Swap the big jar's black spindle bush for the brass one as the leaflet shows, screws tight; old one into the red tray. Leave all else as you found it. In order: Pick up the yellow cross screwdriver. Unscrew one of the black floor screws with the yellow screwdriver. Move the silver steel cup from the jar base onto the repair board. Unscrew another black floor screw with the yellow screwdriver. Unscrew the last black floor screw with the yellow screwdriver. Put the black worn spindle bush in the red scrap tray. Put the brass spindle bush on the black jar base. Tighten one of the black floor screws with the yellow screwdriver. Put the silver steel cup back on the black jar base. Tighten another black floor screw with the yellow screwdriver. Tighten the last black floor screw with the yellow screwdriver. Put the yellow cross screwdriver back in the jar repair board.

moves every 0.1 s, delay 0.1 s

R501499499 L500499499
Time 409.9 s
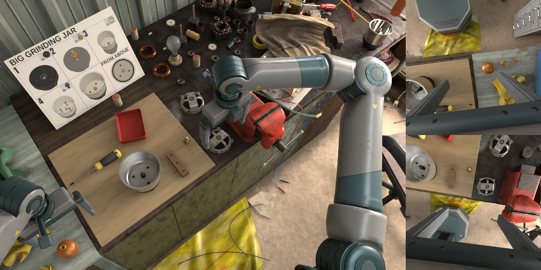C561 R517709365500600500578500563128e600656371 L410721297500600500422500437128e384666217

R501497499 L501497499
R500491499e498493501 L501491499e500493502
R500483499e498484501 L501483499e500484502
R500474499e498475501 L501474499e500475502
R501467498e498471500 L500468499e501471502
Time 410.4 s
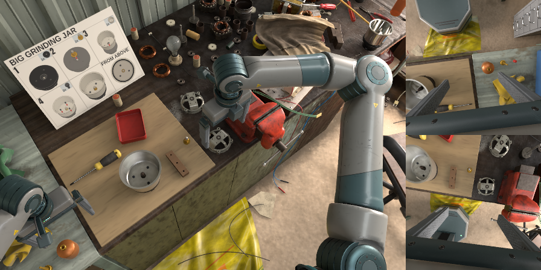C561 R517706365500600500578500563128e600652371 L410717297500600500422500437128e384661218

R501466499e498471500 L500466499e501471502
R501467499e497472500 L500467499e501472502
R500471499e497474500 L501470499e500474502
R500474499e498475501 L501473499e500476502
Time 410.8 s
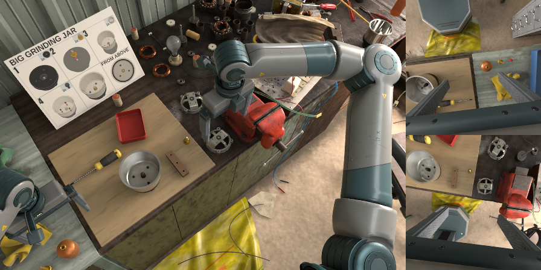C561 R517695365500600500578500563128e600642371 L410707297500600500422500437128e384652218

R500473499e498474501 L501473499e500475502
R501471499e498473501 L500472499e500473502
R501472499e498473501 L500473499e500473502
R501478499e499476501 L500478499e500476501
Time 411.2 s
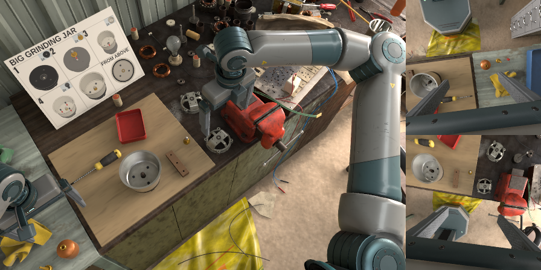C561 R517686365500600500578500563128e600633371 L410698297500600500422500437128e384643218

hold
hold
R500498499
hold
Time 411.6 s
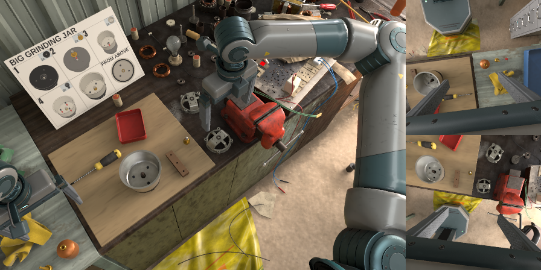C561 R517682365500600500578500563128e600629371 L410694297500600500422500437128e384639217

hold
hold
hold
B502498501
B507490503
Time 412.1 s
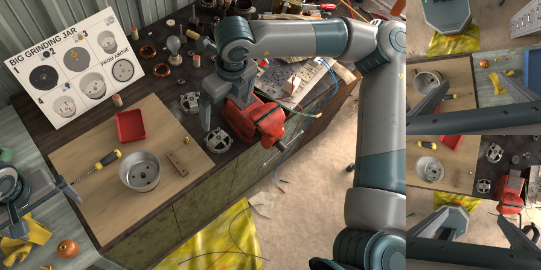C561 R517682365500600500578500563128e600629372 L410694297500600500422500437128e384639218

B515478506
B523466509
B530458511
B534453512
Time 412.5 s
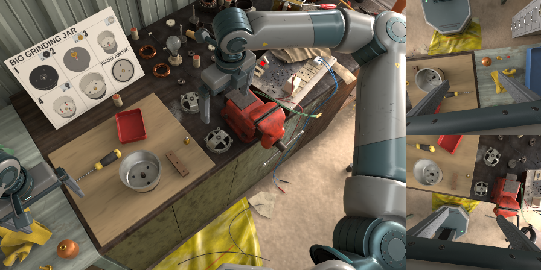C561 R517682376500600500577500564128e601629388 L412694306500600500423500436128e389639229

B534451513
B532453513
B528460511
B522469508
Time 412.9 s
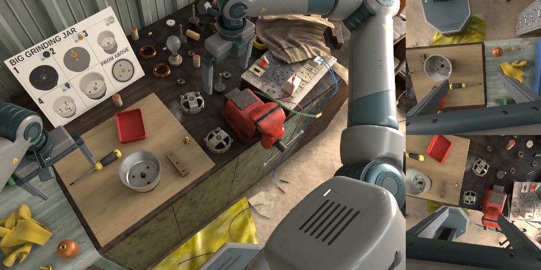C561 R518682400500600500574500567128e601629413 L416694327500600499426500433128e395639246

B515480505
B507491503
hold
hold
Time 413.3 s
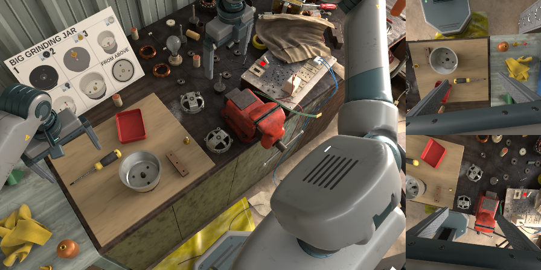C561 R518682408500600500573500568128e601629420 L417694333500600500427500432128e396639251

hold
hold
L501500502
hold
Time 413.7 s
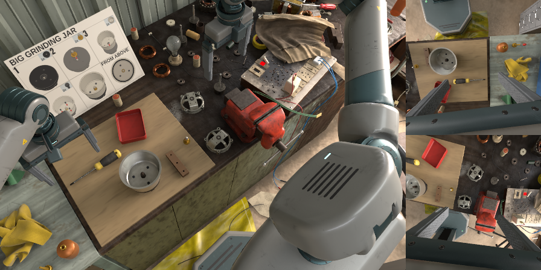C561 R518682408500600500573500568128e601629420 L417694333500600500427500432128e396639251

hold
hold
hold
hold
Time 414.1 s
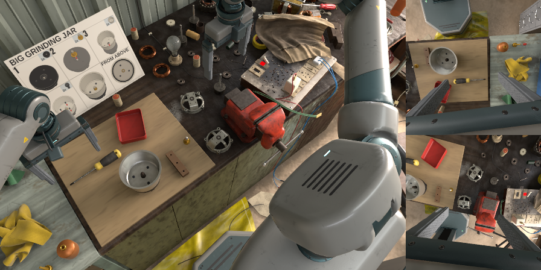C561 R518682408500600500573500568128e601629420 L417694333500600500427500432128e396639251

hold
L500504502500496500500
L499509505500490500500
L496519511500480500500
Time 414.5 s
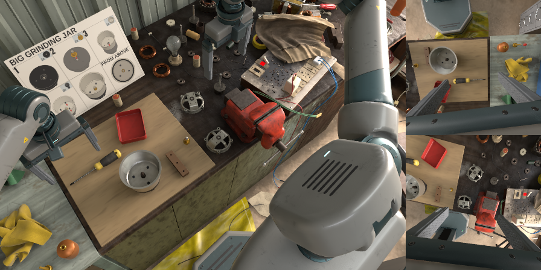C561 R518682408500600500573500568128e601629420 L417695334500600500430500429128e396639252

L494527517500472500500
L493535522500465500500
L492538525500461500500
L491540526500459501500
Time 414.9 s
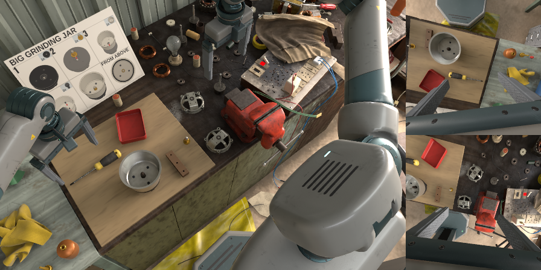C561 R518682408500600500573500568128e601629420 L414705340501600499460500409128e397644258

L491540526501459501460
L491541526501459501460e505518525
R501499499500500500460 L492540526501458501460
R501499499500500500460 L492541526501458501460
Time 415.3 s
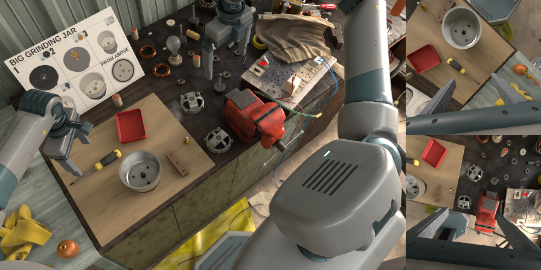C561 R518682408500600500573500568105e601629420 L411721351500600499512499401071e398650265

R501499499500500500460 L492540526501458501464
R500499499500500500470 L492539525501460501500
R500499498 L492535524501463501500
L494528518501470500500
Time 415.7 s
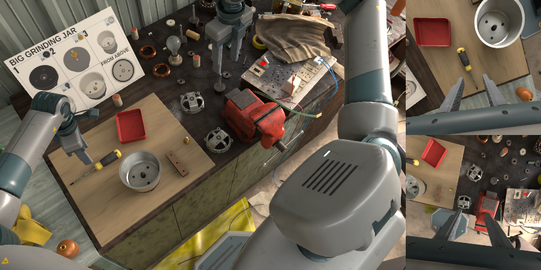C561 R518682408500600500573500568060e601629420 L408732358500600499551499414048e401657274

L495521513501479500500
L497511506501488500500
hold
L500501500
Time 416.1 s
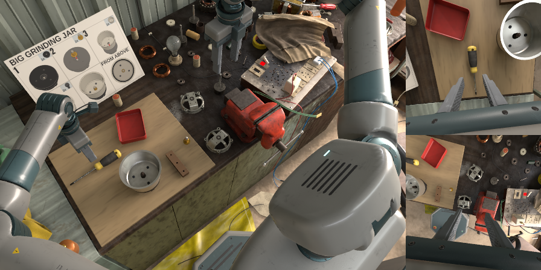C561 R518682408500600500573500568060e601629420 L407738362500600500566500425048e402660277

hold
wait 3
R501498498 L501498498
hold
hold
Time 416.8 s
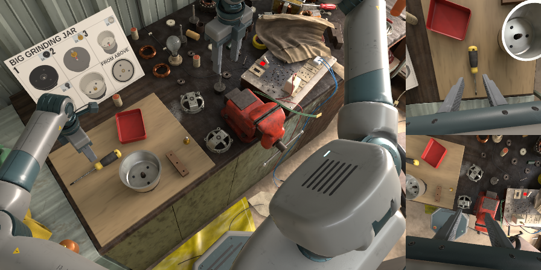C561 R518682408500600500573500568060e601629420 L407738362500600500566500425048e402660277

hold
hold
L501506499
L502515499500502500500
L503531499500503500500
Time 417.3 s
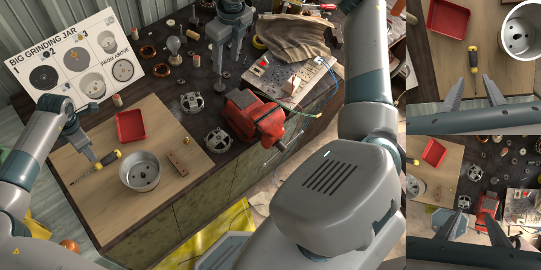C561 R518682408500600500573500568060e601629420 L407739362500600500566500425048e402661277

L503543499500505501500
L503552499500505500500
L502553499500505500500
L502546499
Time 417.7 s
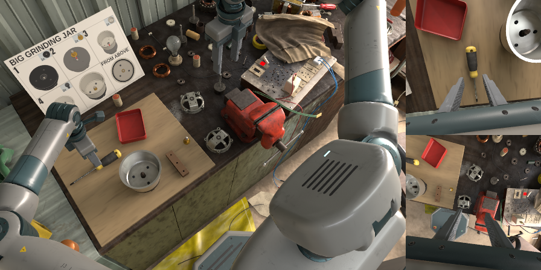C561 R518682408500600500573500568060e601629420 L408753362500600499562500422048e403670278

L501536498
L501524499
L500514499
L500506499
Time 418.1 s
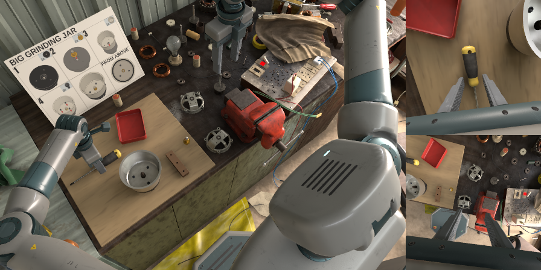C561 R518682408500600500573500568060e601629420 L408765362500600499561499420048e405675279

hold
hold
hold
L500499499501500500460
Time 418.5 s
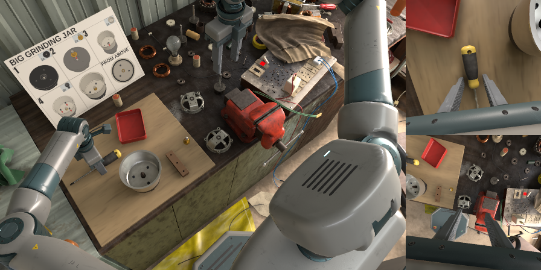C561 R518682408500600500573500568060e601629420 L408766362500600500561500420048e405676279

L500499499500500500460
L500499499500500500465
hold
hold
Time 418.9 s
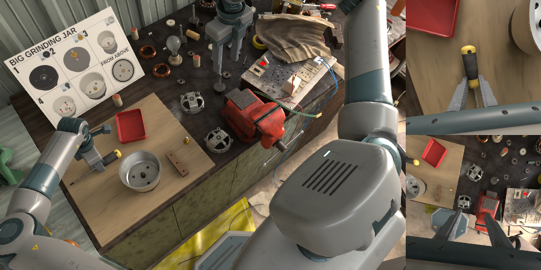C561 R518682408500600500573500568060e601629420 L408766362500600500561500420027e405676279

hold
R494500493499500501500 L501490499
R486501486498499502500 L501479499
R474503475496498503500 L502460498501500500500e495477497
R463505465495497504500 L504445496503499498500e491470489
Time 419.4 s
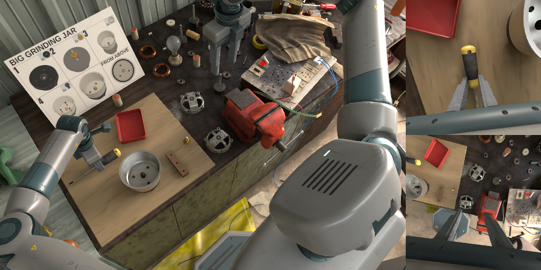C561 R514682405499600498573503569060e598629421 L408761362500600500561500420027e404673278

R453506456493496506500 L512434491507498495500
R447507451492496507500e454504501 L520431485511496491500
R444507449492496508500e452504499 L529431480515495487500
R444508449492496508500e451506498 L535433476518494484500
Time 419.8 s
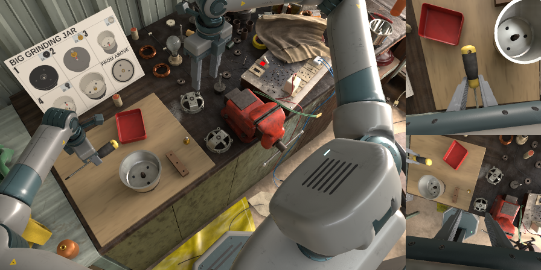C561 R498685390492599490569513571060e584629421 L414739358507599511564504423027e398663266

R444507448491496508500e449508496 L539439473521493481500
R444507449491496508500e449511495 L541447472523493478500
R444507449491496508500e449512493 L543461472525492474500
R444507449492496508500e449513491 L544474473528492471500
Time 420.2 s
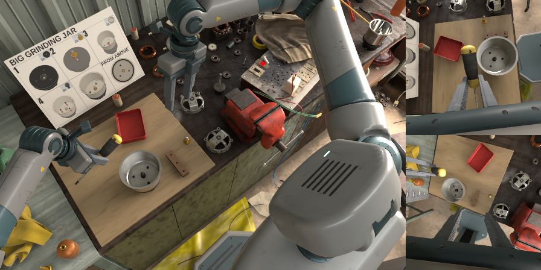C561 R479688373485597480564525573060e567632419 L426721350526589536571508430027e394663241

R444508449492497508500e449514489 L543484473529492469500
R445507450492497508500e451516488 L540488474528492469500
R447507452492497509500e454517487 L531491478523494474500
R451506456493497508500e457517486 L522493484517496480500
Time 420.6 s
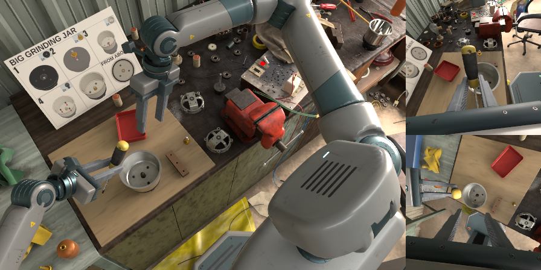C561 R460690357479593470559537572060e550636415 L440717341548561563578503438027e397674214

R461505465494497507500e466515488 L513496492510498488500
R472503476496498505500 L507498497505499494500
R485501487
hold
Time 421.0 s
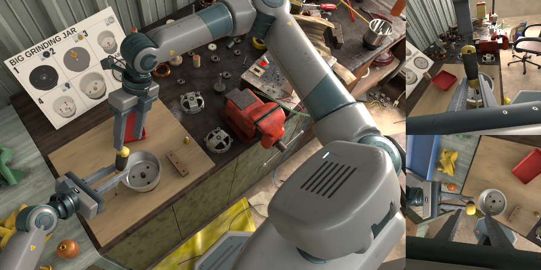C561 R449692347474590465554544572060e541639412 L442716339552550569580500440027e399677208

R500499497499500502500 L502499499
hold
hold
R501499500500500500500
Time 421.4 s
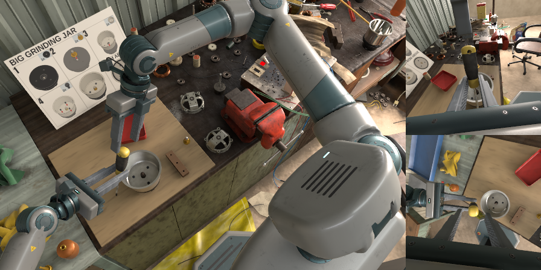C561 R448692346473589464554545571060e541640412 L442717339552550569580500440027e399677208

hold
hold
L503499501
hold
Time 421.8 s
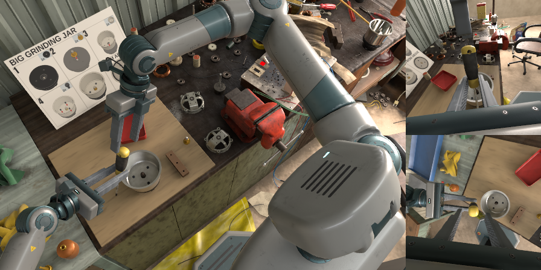C561 R448692346473589464554545572060e541640412 L443717339552550569580500440027e399677208

hold
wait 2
R501504498 L501498500
R499510496
R497520493
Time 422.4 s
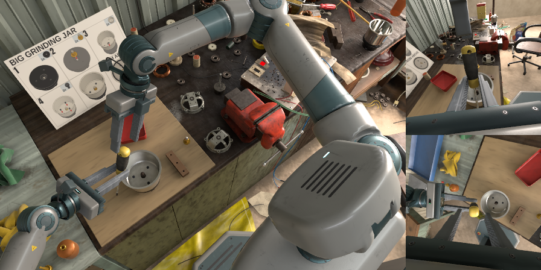C561 R448693346473589464554545572060e540640412 L443717339552550569580500440027e399677208

R495527490
R493532488
R492533487
R492530488
